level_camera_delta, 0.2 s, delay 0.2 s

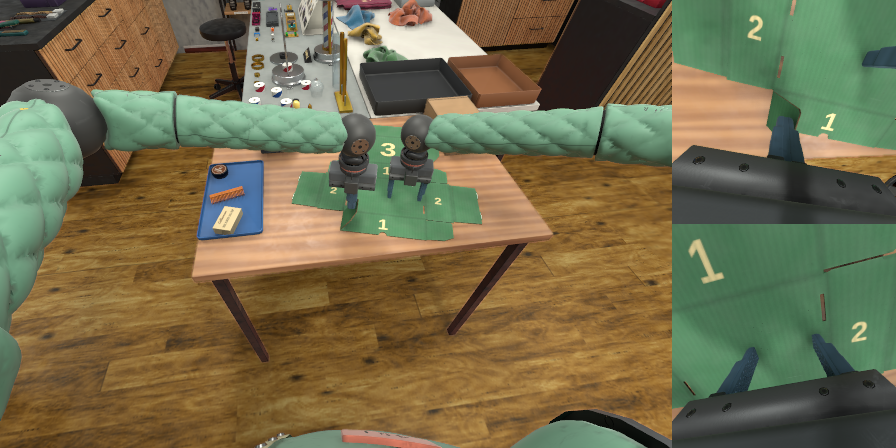R 201 652 651, 0 100 0, 99 0 -14, 76. L 41 600 567, 0 100 0, 99 0 -14, 0. Head -5 50. Camera 667, 0 77 64, 100 0 0

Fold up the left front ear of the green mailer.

R501512499500500500501 L518540498500500500500
